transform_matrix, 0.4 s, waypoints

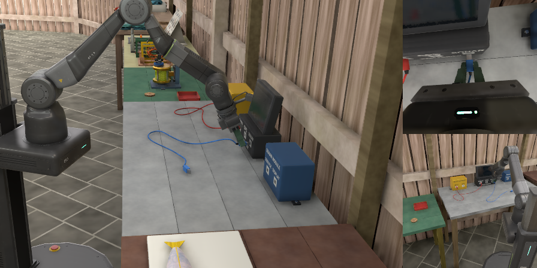R 746 138 53, 40 18 -90, 39 -92 -1, 16. Base. Camera 970 -1398 679, -22 91 -36, 97 25 3
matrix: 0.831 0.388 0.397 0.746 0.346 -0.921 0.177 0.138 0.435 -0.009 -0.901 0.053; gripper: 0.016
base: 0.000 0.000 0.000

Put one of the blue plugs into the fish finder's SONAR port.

matrix: 0.833 0.389 0.393 0.754 0.347 -0.921 0.175 0.141 0.430 -0.010 -0.903 0.054; gripper: 0.009
